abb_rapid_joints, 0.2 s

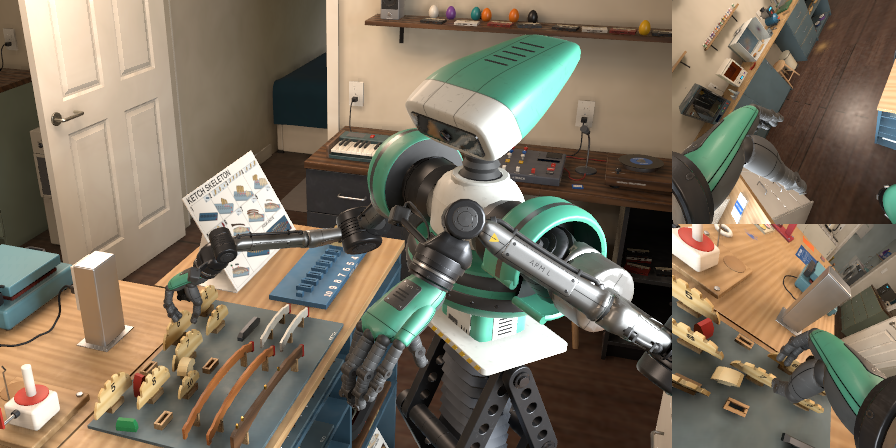R joints -4 44 8 100 17 -73 48, 436 -503 130, 0 0 -100, 71 -70 0, 27, tips 15 26 124, 24 68 125, 6 68 125, -10 40 66, -21 39 59. L joints 50 88 -15 128 83 -93 46, 369 334 487, -1 0 -100, -99 -16 0, 96, tips 15 12 123, 21 -106 124, 4 -106 125, -12 -107 122, -28 -104 102. Torso joints 444. Base. Camera 772 1052 1074, -38 -82 -42, -91 42 -1
T_ROB_R: MoveAbsJ [-4.3,43.6,7.8,100.0,17.3,-72.6,48.3], vmax, fine, tool0;
T_ROB_R: g_MoveTo 27.5;
T_ROB_R: Set_thumb [15.0,25.7,124.1];
T_ROB_R: Set_index [23.7,68.5,125.4];
T_ROB_R: Set_middle [6.2,67.8,125.0];
T_ROB_R: Set_ring [-9.6,39.9,66.3];
T_ROB_R: Set_little [-21.0,39.2,59.4];
T_ROB_L: MoveAbsJ [50.2,88.1,-15.4,127.8,83.1,-93.4,45.6], vmax, fine, tool0;
T_ROB_L: g_MoveTo 96.0;
T_ROB_L: Set_thumb [15.1,12.1,123.1];
T_ROB_L: Set_index [21.1,-105.7,124.2];
T_ROB_L: Set_middle [4.0,-106.2,125.3];
T_ROB_L: Set_ring [-12.5,-106.9,121.5];
T_ROB_L: Set_little [-28.1,-104.4,102.2];
Set_torso [444.1];
Set_base [0.0,0.0,0.0];

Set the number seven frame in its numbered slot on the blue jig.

T_ROB_R: MoveAbsJ [-4.2,42.7,6.9,97.9,16.2,-70.4,48.4], vmax, fine, tool0;
T_ROB_R: Set_thumb [14.9,25.7,124.1];
T_ROB_R: Set_index [23.7,68.0,124.8];
T_ROB_R: Set_middle [6.2,68.3,125.0];
T_ROB_R: Set_ring [-9.6,39.9,66.5];
T_ROB_R: Set_little [-21.5,38.7,59.0];
T_ROB_L: MoveAbsJ [50.2,88.1,-15.4,127.9,83.1,-93.4,45.7], vmax, fine, tool0;
